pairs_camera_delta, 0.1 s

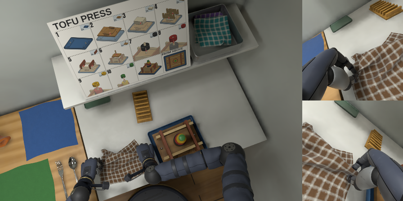R -48 261 1132, -6 29 95, -29 -92 26, 0, tips 15 39 123, 16 54 125, 7 44 66, -10 42 59, -21 41 53. L -239 311 1108, 22 21 95, 20 95 -26, 0, tips 16 -39 123, 16 -55 124, 6 -45 63, -10 -43 56, -22 -42 51. Base. Camera 1180, 1 -30 -96

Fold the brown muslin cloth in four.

R: position x=+0 y=+0 z=+0 thumb thumb_x=+0 thumb_y=+3 thumb_z=-1 index index_x=+0 index_y=-3 index_z=-1 middle middle_x=+0 middle_y=+0 middle_z=+0 ring ring_x=+0 ring_y=+0 ring_z=+0 little little_x=+0 little_y=+0 little_z=+0 | L: position x=-1 y=-3 z=-8 rotation rx=+0.0 ry=+0.1 rz=+0.0 thumb thumb_x=+0 thumb_y=+0 thumb_z=+1 index index_x=+0 index_y=+1 index_z=+0 middle middle_x=+0 middle_y=+1 middle_z=+2 ring ring_x=+0 ring_y=+1 ring_z=+2 little little_x=+1 little_y=+1 little_z=+2 | base forward=+0 left=+0 turn_left=+0.0
